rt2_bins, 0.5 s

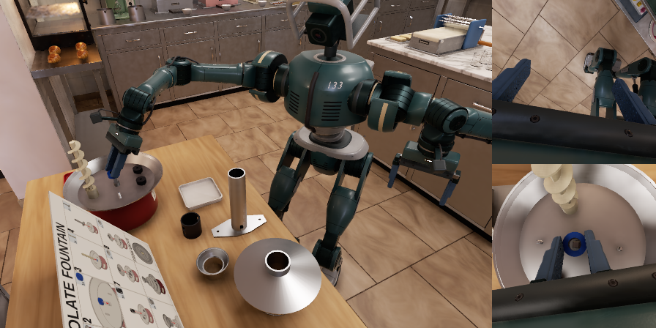R 647 -362 159, 55 -13 -82, -23 -97 0, 29. L 279 359 151, 0 0 -100, 0 -100 0, 110. Base. Camera 1003 349 668, -66 -47 -58, -56 83 -2

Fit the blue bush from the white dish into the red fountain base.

0 128 128 114 128 128 128 194 128 128 128 128 128 128 0 128 128 128
